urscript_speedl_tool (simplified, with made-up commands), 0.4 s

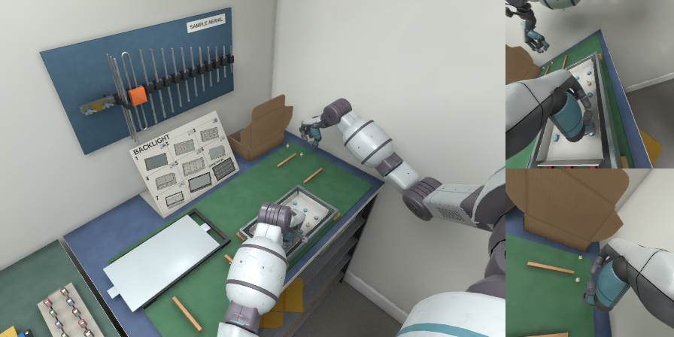R 266 834 1144, 0 100 0, -44 0 90, 7, tips 24 39 133, 27 78 135, 9 54 92. L 150 907 668, 1 100 0, -50 1 -87, 0, tips 23 -44 133, 27 -71 136, 9 -55 84. Base. Camera 1783, 1 65 76, 100 -1 0

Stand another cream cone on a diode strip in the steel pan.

right: speedl(in_tool([0.000, 0.000, 0.000, 0.00, 0.00, 0.00]), a=5)
right: rq_move(241)
right: set_thumb([0.000, 0.000, 0.000])
right: set_index([0.000, 0.000, 0.000])
right: set_middle([0.000, 0.000, 0.000])
left: speedl(in_tool([0.001, 0.000, -0.035, 0.00, 0.00, 0.00]), a=5)
left: rq_move(255)
left: set_thumb([0.000, 0.000, 0.000])
left: set_index([0.000, 0.000, 0.000])
left: set_middle([0.000, 0.000, 0.000])
set_base([0.000, 0.000, 0.000])
